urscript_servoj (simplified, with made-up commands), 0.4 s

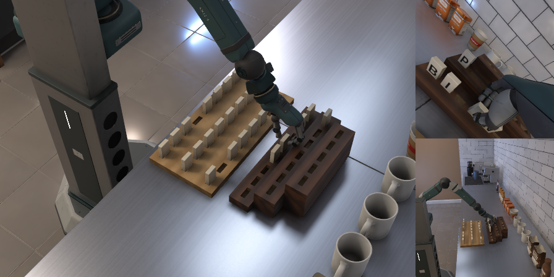R joints 92 47 90 4 -4, 48 -659 930, -4 -3 -100, 2 -100 3, 25, tips 14 26 124, 25 67 125, 6 66 125. Torso joints 685. Base. Camera -867 -1091 2099, 52 39 -76, 58 -81 -2
servoj([1.6078, 0.8228, 1.5771, 0.0692, -0.0728])
rq_move(188)
set_thumb([0.014, 0.026, 0.124])
set_index([0.025, 0.067, 0.125])
set_middle([0.006, 0.066, 0.125])
set_torso([0.685])
set_base([0.000, 0.000, 0.0000])

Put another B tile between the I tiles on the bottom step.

servoj([1.6073, 0.7680, 1.5949, 0.1063, -0.0725])
rq_move(185)
set_thumb([0.015, 0.026, 0.124])
set_index([0.024, 0.067, 0.125])
set_middle([0.006, 0.067, 0.125])
set_base([0.000, 0.000, -0.0002])
